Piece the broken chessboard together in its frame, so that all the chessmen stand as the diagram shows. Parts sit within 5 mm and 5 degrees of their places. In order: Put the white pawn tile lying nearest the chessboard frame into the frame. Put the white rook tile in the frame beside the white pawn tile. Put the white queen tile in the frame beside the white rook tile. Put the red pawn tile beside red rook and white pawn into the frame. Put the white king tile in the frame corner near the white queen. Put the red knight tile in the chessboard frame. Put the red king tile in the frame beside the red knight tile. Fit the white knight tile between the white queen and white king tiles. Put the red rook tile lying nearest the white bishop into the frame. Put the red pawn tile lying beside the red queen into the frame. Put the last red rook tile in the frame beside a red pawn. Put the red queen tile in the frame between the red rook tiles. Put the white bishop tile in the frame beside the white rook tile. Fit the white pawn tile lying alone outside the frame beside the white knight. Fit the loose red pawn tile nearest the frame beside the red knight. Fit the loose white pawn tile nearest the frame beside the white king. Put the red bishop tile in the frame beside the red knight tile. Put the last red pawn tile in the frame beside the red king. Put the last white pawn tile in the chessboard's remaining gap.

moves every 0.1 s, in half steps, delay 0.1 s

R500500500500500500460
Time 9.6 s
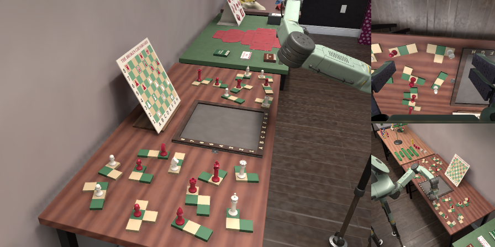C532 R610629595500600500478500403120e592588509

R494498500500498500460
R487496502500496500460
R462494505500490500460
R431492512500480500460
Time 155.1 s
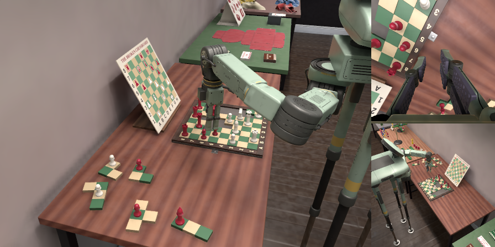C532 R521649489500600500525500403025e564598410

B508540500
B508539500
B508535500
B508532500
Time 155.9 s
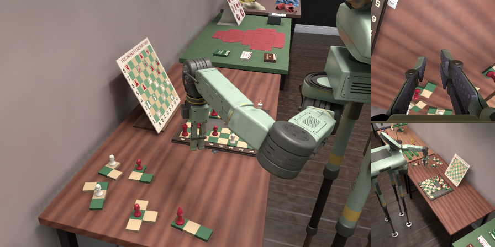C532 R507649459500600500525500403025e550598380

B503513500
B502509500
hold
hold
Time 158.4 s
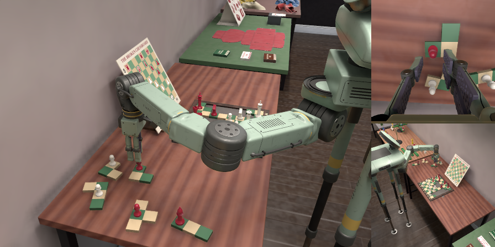C532 R459662465500600500479500402035e522608400

R500522500
R499534501
R499538501500500500492
R501534501
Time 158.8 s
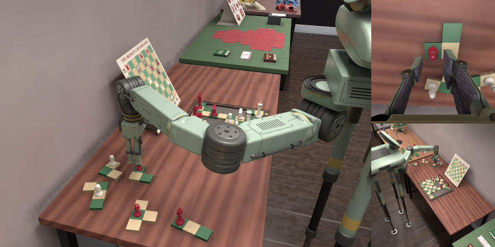C532 R459668465500600500479500402035e521611400

R501522501
R500512500
hold
hold
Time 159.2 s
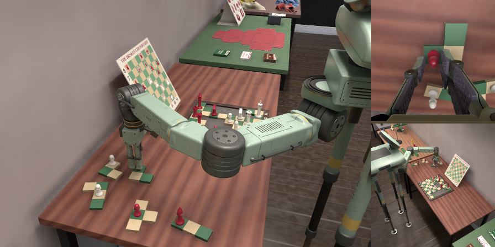C532 R459672465500600500479500402027e521613400

R501500499500500500473
hold
R500500500
hold
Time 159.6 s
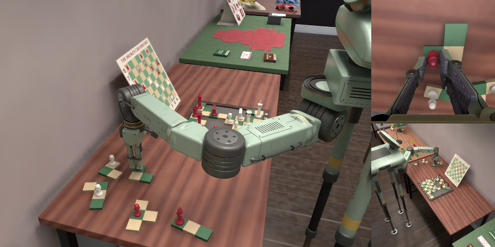C532 R459672465500600500479500402020e521613400

hold
hold
hold
hold
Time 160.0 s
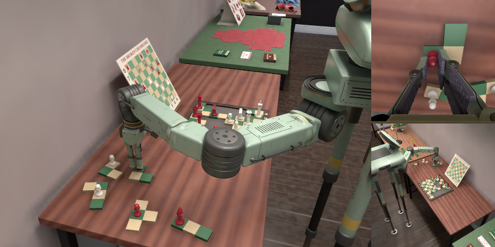C532 R459672465500600500479500402016e521613400

R500498500
R500486500
R500472500
R500458500
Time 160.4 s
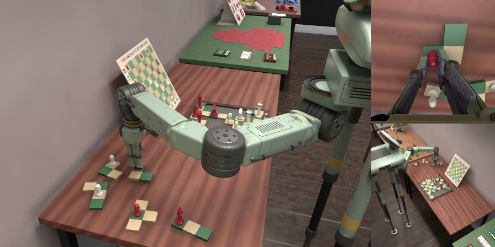C532 R459669465500600500479500402016e521612400

R500450500
R500456500
R500468500
R500482500
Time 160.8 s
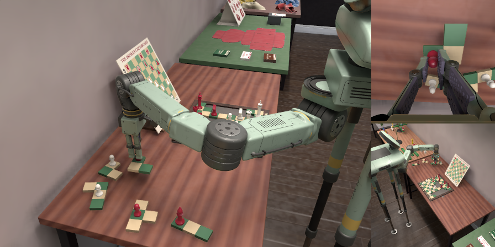C532 R459660465500600500479500402016e522607400

hold
hold
hold
R504498507500498500500
R515492517500494500500
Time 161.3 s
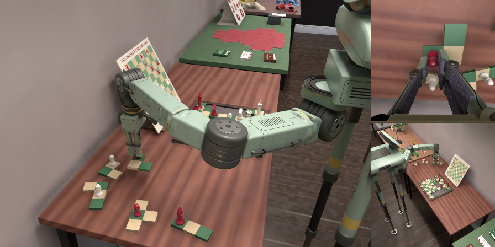C532 R459659465500600500479500402016e522607400

R534478537500484500500
R553466561500472500500
R572458581500464500500
R581454592500458500500
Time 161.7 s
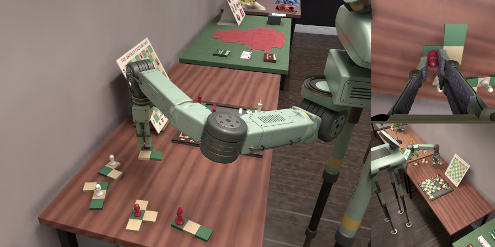C532 R470653478499600500498500400016e521602403

R584462595501456499500
R586472598501456499500
R585486596501456499500
R585496596501456499500
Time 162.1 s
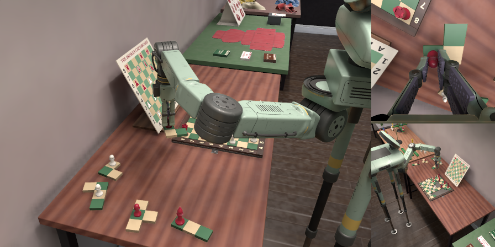C532 R486647496499600500526500404016e518596410

R586500598501456499500
R585500599501456499500
R584500598501456499500
R585500596501456499500
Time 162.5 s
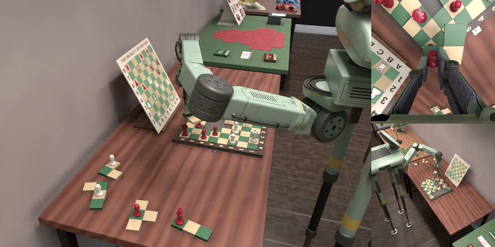C532 R507646520500600500559500419016e514589430

R586500598501456499500e486498594
R585498596500454500500e488508601
R584500595500456500500
R584500595501456501500
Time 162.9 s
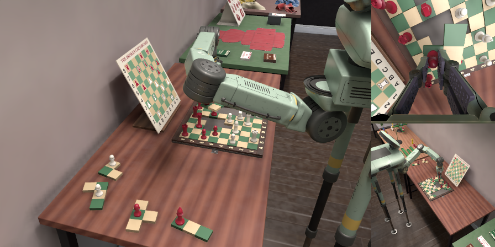C532 R525646540500600499582500443016e512588452

R582504594503456500500e507512603
R575514584501462499500e509526596
R556538563501472499500e508526573
R534558540501482501500
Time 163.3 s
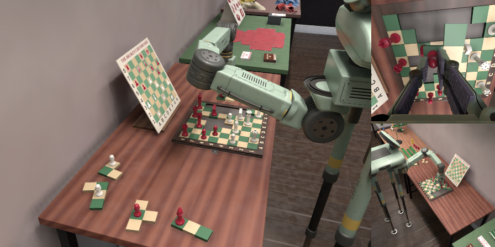C532 R541650558500600499595500467016e514590472

R515568519503490500500
R503568506
R500550500
R499526499
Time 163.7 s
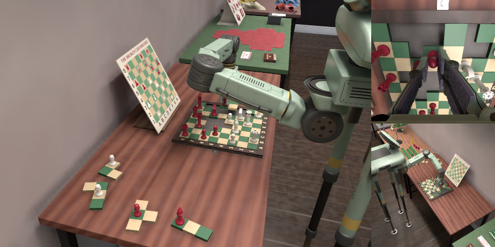C532 R543663561500600500596500472016e514595475

R499510499
hold
hold
hold
R500500500498500496500
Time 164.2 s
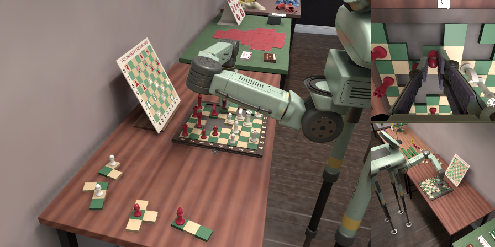C532 R543665561500600501596500472016e513597475

R499502501498500493500
R499508501
R500512500
R500518500
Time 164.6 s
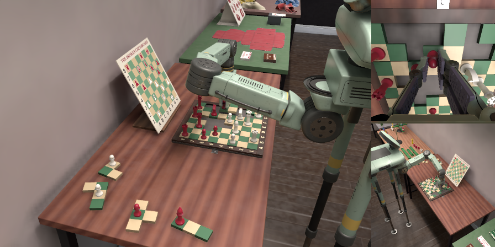C532 R543666561503600500596497472016e513599475

R500522500
R500518500
R500512500
hold
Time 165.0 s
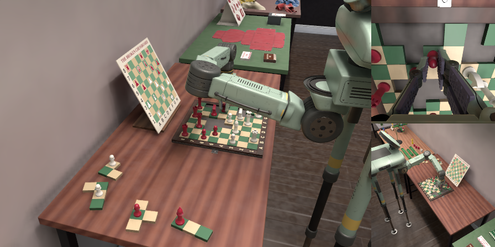C532 R543670561503600500596497472016e513600476

hold
R500500500
hold
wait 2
R500500500500500500510
